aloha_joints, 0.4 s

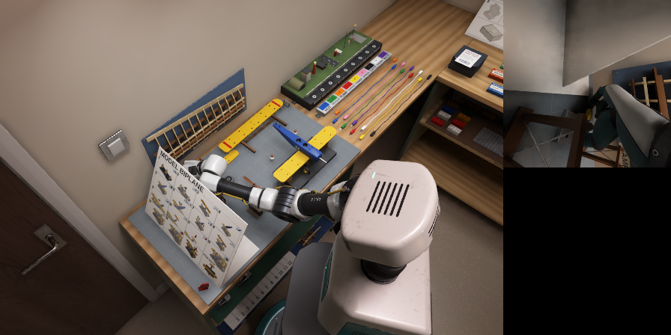R joints 30 16 55 7 -39 -37, 609 -440 861, 18 -50 -85, 94 34 0, 18, tips 16 24 106, 17 71 107, 6 44 66, -9 40 59, -21 40 53. Torso joints 449. Base. Camera 139 264 2071, 17 -54 -82, -97 -25 -4
[0.515, 0.282, 0.964, 0.125, -0.674, -0.640, 0.19, 0.016, 0.024, 0.106, 0.017, 0.071, 0.107, 0.006, 0.044, 0.066, -0.009, 0.040, 0.059, -0.021, 0.040, 0.053, 0.449, 0.000, 0.000, 0.000]

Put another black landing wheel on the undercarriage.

[0.461, 0.282, 1.107, 0.089, -0.774, -0.580, 0.15, 0.017, 0.026, 0.106, 0.018, 0.067, 0.107, 0.006, 0.044, 0.067, -0.011, 0.042, 0.059, -0.021, 0.040, 0.054, 0.449, 0.000, 0.000, 0.000]
